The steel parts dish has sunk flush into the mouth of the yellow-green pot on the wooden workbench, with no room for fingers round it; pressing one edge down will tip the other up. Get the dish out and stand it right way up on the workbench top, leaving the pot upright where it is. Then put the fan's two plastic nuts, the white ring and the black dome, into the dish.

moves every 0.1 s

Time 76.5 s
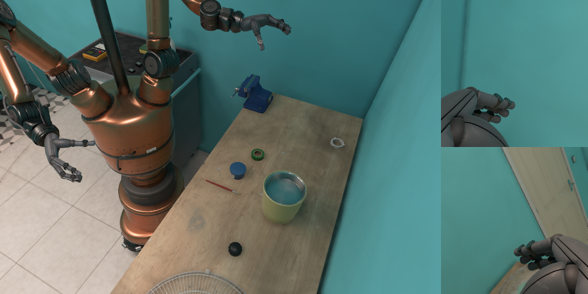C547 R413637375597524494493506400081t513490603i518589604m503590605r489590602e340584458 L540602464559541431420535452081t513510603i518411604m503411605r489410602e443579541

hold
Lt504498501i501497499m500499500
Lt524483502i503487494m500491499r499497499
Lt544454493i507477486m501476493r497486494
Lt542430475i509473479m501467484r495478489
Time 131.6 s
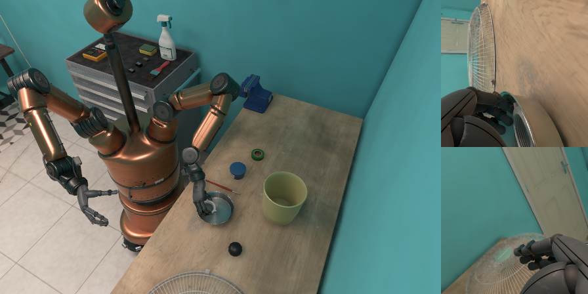C547 R414694375597524494493506400081t513490603i518589604m503590605r489590602e340642458 L487752409554583484525503597058t513495605i518421605m503426605r490429602e504670494

Lt500509500i500494500m500492500r500490500
Lt500507500i500498500m500495500r500492500
Li500501500
hold
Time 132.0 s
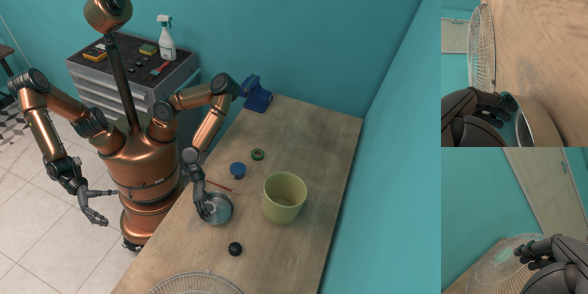C547 R414694375597524494493506400081t513490603i518589604m503590605r489590602e340642458 L487751409554583484525503597072t513503605i518418605m503419605r490419603e504670494

hold
L501490500
L502479500m500499500r500499500
L501470500
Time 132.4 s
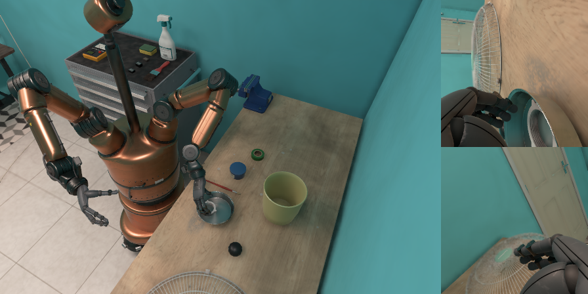C547 R414694375597524494493506400081t513490603i518589604m503590605r489590602e340642458 L488746409554583484525503597072t513503605i518418605m503418605r490418603e502666496

L503468497t500501500i500499500r500499500e484476512
L510471486500499501500e489486505
L517478474r500499500e495497495
L522487464500499501500e502509484
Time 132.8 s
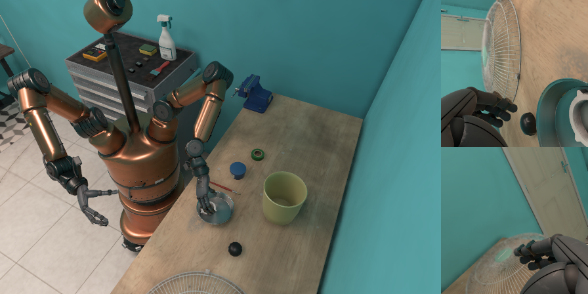C547 R414694375597524494493506400081t513490603i518589604m503590605r489590602e340642458 L493734401553583484524503597074t513504605i518417605m503418605r490418603e497660498

L524496460500499501500e507518476
L525504460e508523473
L525509460500499501500e507527471
L524513463e506528472
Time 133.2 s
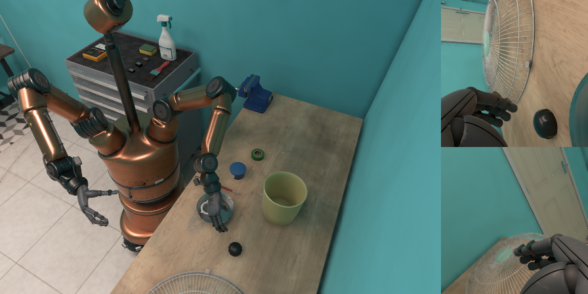C547 R414694375597524494492506400081t513490603i518589604m503590605r489590602e339642458 L502736386552584485522503597074t513504605i518417605m503418605r490417603e500669487

L521514467e504527474
L517512474500500500500e502523479
L512508482
L506503491
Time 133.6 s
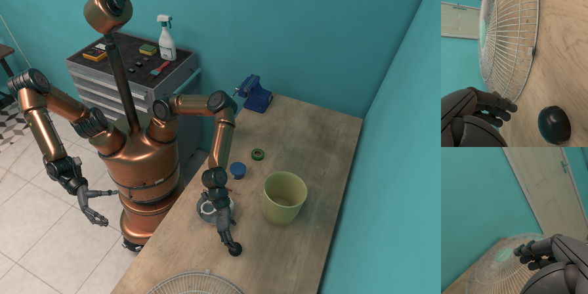C547 R414694375597524494493506400081t513490603i518589604m503590605r489590602e339642458 L510741373551585486522503597074t513504605i518417605m503418605r490417603e501679477

hold
L500500500
hold
L500501499
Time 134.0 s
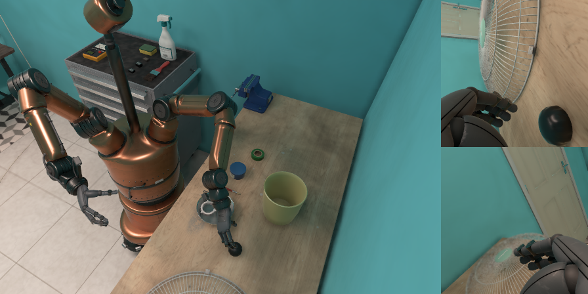C547 R414694375597524494493506400081t513490603i518589604m503590605r489590602e339642458 L510742373552584486522503597074t513504605i518417605m503418605r490417603e501680477

L502509494
L504518488
L505523488
L504523491
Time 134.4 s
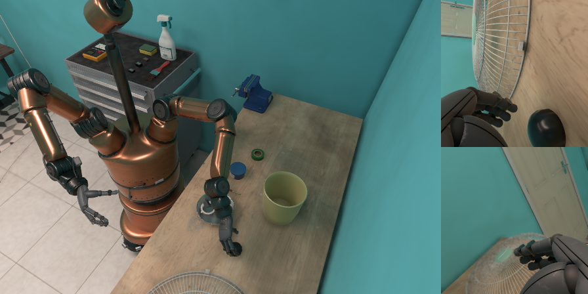C547 R414694375597524494493506400081t513490603i518589604m503590605r489590602e339642458 L512750369552585486522503597074t513504605i518417605m503418605r490417603e501685473

L501520496
L500517499
L500510500
hold
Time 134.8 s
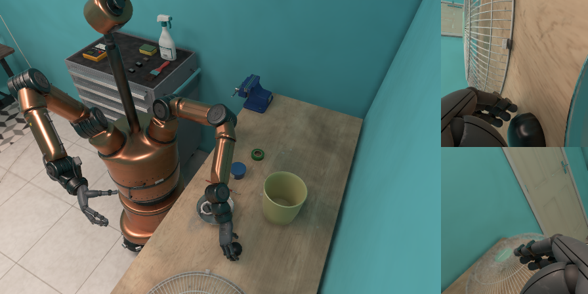C547 R414694375597524494493506400081t513490603i518589604m503590605r489590602e339642458 L512756368552584486522503597074t513504605i518417605m503418605r490417603e501689470

L500499501500499501500
L500499501t500494500i500507500m500506500r500505500
L500499500500500500500t500488500i500513500m500512500r500511500
L500500500i500513500m500512500r500511500
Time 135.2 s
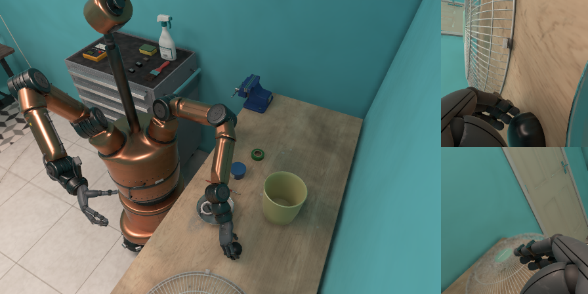C547 R414694375597524494493506400081t513490603i518589604m503590605r489590602e339642458 L512755368551585486522503598057t513496605i518427605m503426605r490425603e501689470

Lt500490500i500507500m500511500r500511500
Lt500497500i500505500m500505500r500504500
Lt500497500i500504500m500504500r500505500
Li500502500m500501500r500506499
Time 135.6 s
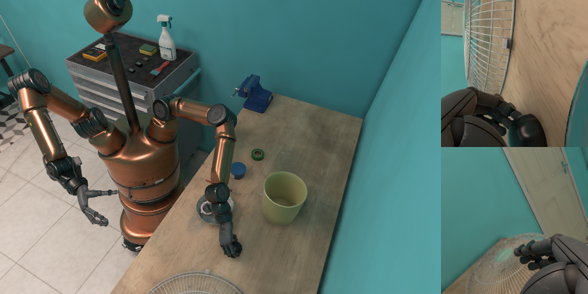C547 R414694375597524494493506400081t513490603i518589604m503590605r489590602e339642458 L512756368551585486522503598046t513492605i518433605m503433605r490432603e501689470

Lt500490499i499505500m500502499
Lt501483498i499508499m501504499r500503500
Lt501482498i500509499m501505499
Lt501482497i500512498m501507499r500503500
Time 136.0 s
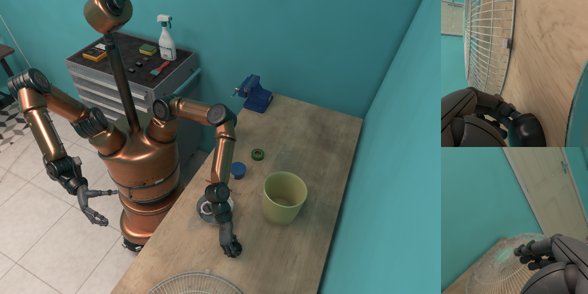C547 R414694375597524494493506400081t513490603i518589604m503590605r489590602e339642458 L512755368551585486522503598043t513489605i518433605m503433605r490437602e501689470

Lt501484497m500507499
Lt501486498i499510499m500506500
Lt500488499i499509499m500505500
Lt500489499i500508499m500504500
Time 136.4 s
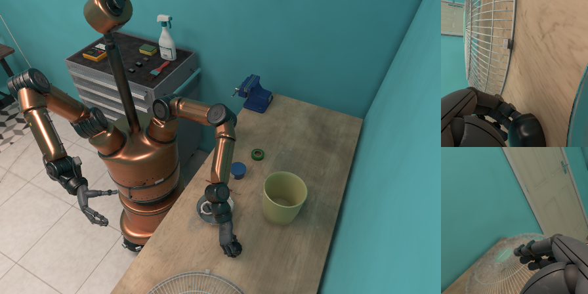C547 R414694375597524494493506400081t513490603i518589604m503590605r489590602e339642458 L512755368551585486522503598043t513489605i518433605m503434605r490439602e501689470

L500498500
L500488500t501488499i500509499e501496503
L500475501e500490505
L500465503
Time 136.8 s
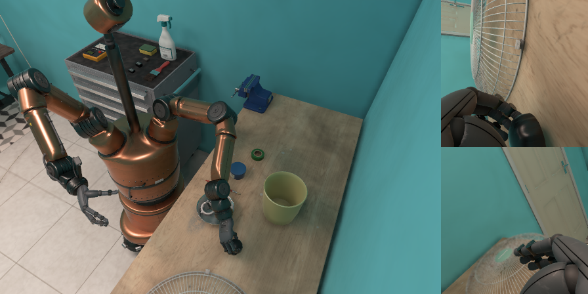C547 R414694375597524494493506400081t513490603i518589604m503590605r489590602e340642458 L512749368551585486522503598043t512489605i518434605m503434606r490440602e501687471

L498461507
L493467522500498500500
L489478539500496500500
L488487549500496500500e501467537
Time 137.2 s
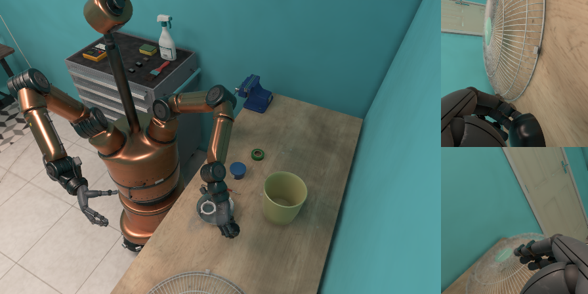C547 R414694375597524494493506400081t513490603i518589604m503590605r489590602e340642458 L509736380552585487518503598043t513489605i518434605m503434606r490440602e500674480

L487494551500496500500e500471538
L486500549e497475534
L486504544501498500500e495479529
L489506536
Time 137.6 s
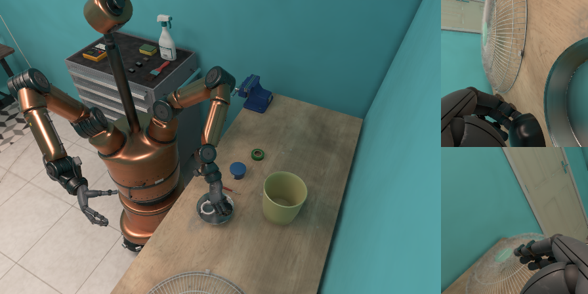C547 R414694375597524494493506400081t513490603i518589604m503590605r489590602e339642458 L503737400553584490515503599043t513489605i518434605m503435606r490440602e499663495

L492507527
L496504514
L498501504
Lt502489499i499508499
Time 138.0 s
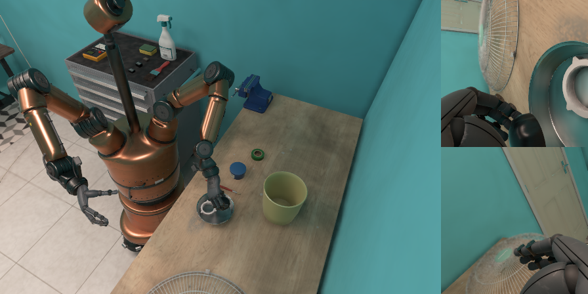C547 R414694375597524494493506400081t513490603i518589604m503590605r489590602e339642458 L501738406552585490515503599043t513489605i518434605m503435606r490440602e498660499

L500500500
L501501500
L500511502
L499521504
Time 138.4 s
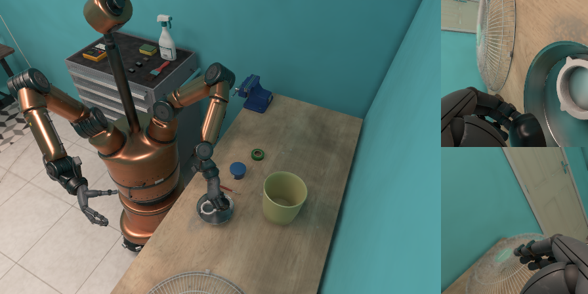C547 R413694375597524494493506400081t513490603i518589604m503590605r489590602e339642458 L501742406552585490515503599043t514489605i518433605m503435606r490440602e499661499

L499524505
L499522504e513518497
L500517502499500500500
L500512501t499488499
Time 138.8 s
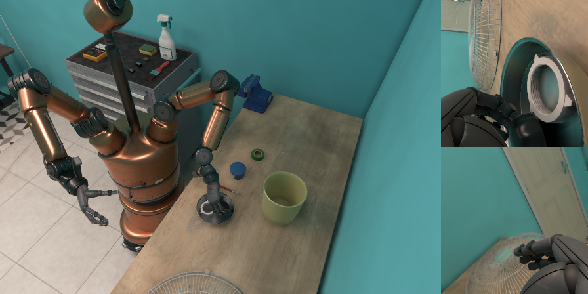C547 R414694375597524494493506400081t513490603i518589604m503590605r489590602e339642458 L501750407552585490514503599043t514489605i518433605m503435606r490440602e504669497

L500506500
hold
hold
Lt501491499i500506499m501502499
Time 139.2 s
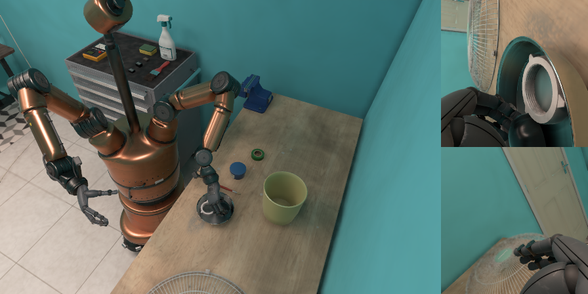C547 R414694375597524494493506400081t513490603i518589604m503590605r489590602e339642458 L501752407552585490515503599043t512489605i518433605m503435606r490440602e505670497

Lt500497500i500502500m500501500
Lt500501500i500499500m500499500r500499500
Lt500503500i500497500m500497500r500496500
Lt500505500i500495500m500494500r500494500
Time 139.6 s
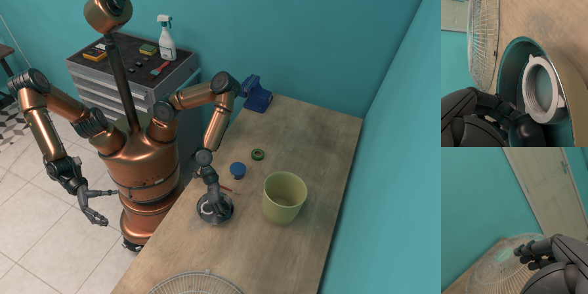C547 R414694375597524494493506400081t513490603i518589604m503590605r489590602e339642458 L501752407552585490515503599046t512491605i518432605m503433605r490438602e505670497

Lt500508500i500491500m500490500r500487500
Lt500506500i500494500r500488500
Lt500503500m500496500
L499498501m501499500r500496500
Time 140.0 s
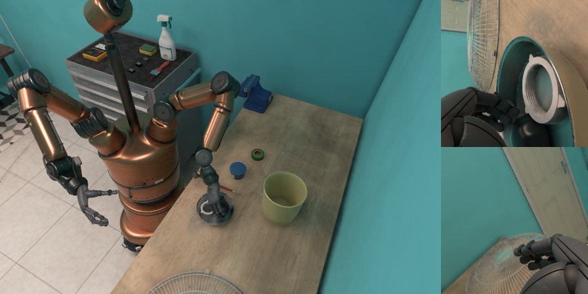C547 R414694375597524494493506400081t513490603i518589604m503590605r489590602e339642458 L501751407552585490515503599061t512498605i518424606m503424606r490425602e505670497

L499489501
L499479501i500499500m500499500r500498500
L498470501
L498465502t500502500i500497500m500497500r500497500e482474511
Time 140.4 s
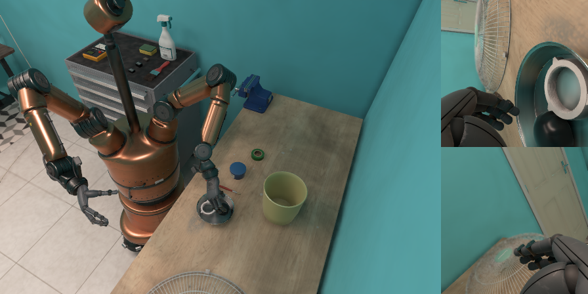C547 R414694375597524494493506400081t513490603i518589604m503590605r489590602e339642458 L501742408552584489515503599062t512498605i518423606m503424606r490423602e500663499

L501462507500498500500r500498500e478471517
L506462514501497500500t500504500i500496500m500496500r500496500e473469521
L509463520501496500500e468469525
L512465525500494500500t500504500i500496500m500496500r500496500
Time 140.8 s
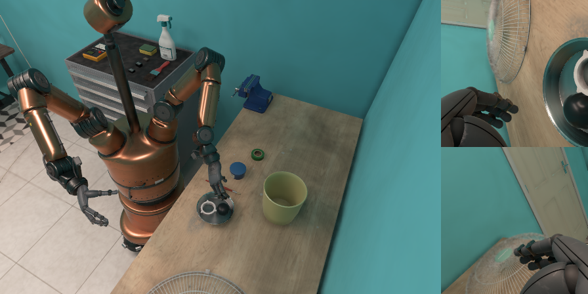C547 R414694375597524494493506400081t513490603i518589604m503590605r489590602e340642458 L503725414553585492510503599070t512502605i518419606m503420606r490419602e489650508

L513467527500494500500t500503500
L514467527500494500500t500504500i500496500m500495500r500496500
L514468527501494500500
L513471525501495501500t500503500i500498500m500497500r500497500
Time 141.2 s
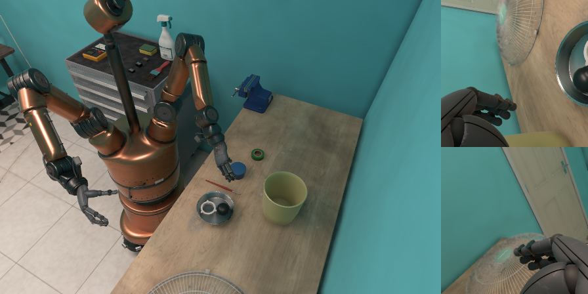C547 R414694375597524494493506400081t513490603i518589604m503590605r489590602e339642458 L509711426553585497501503600079t512506605i518414605m503415606r489415602e470638518

L509479517500496501500r500498500
L505487510
L503491506500498500500e499500508
L503493505e505501509
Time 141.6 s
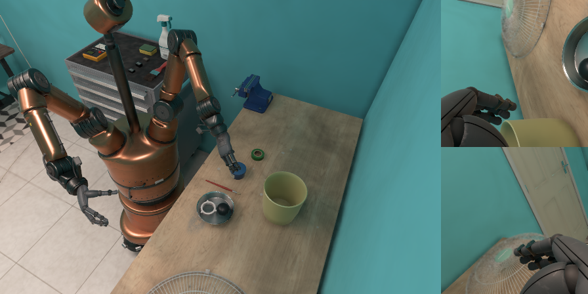C547 R414694375597524494493506400081t513490603i518589604m503590605r489590602e339642458 L511705431553585498497503600081t512508604i518414605m503414606r489413602e462636522

L501496504e505501506
hold
hold
hold
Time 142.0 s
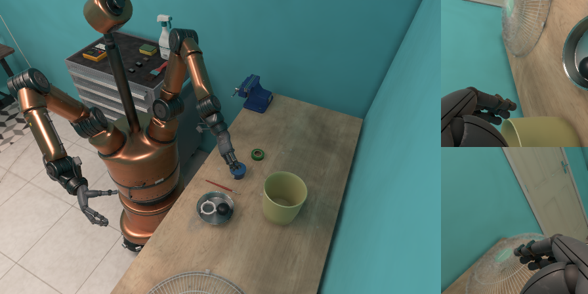C547 R414694375597524494493506400081t513490603i518589604m503590605r489590602e340642458 L512705431553585499497503600081t512508604i518414605m503414606r489413602e463636523

L500500500
hold
hold
hold
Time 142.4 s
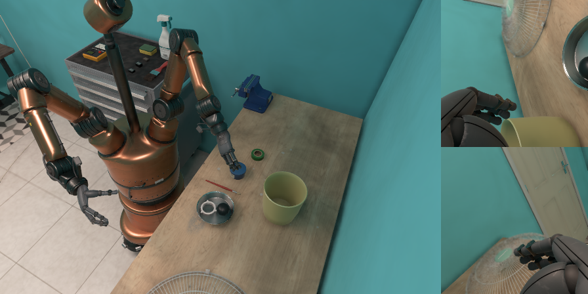C547 R414694375597524494493506400081t513490603i518589604m503590605r489590602e340642458 L512705431553585499497503600081t512508604i518414605m503414606r489413602e463636523

hold
hold
hold
hold
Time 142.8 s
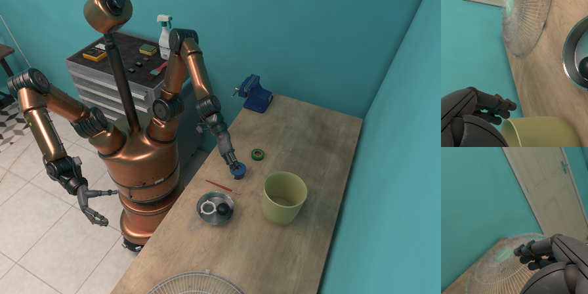C547 R414694375597524494493506400081t513490603i518589604m503590605r489590602e340642458 L512705431553585499497503600081t512508604i518414605m503414606r489413602e463636523

done
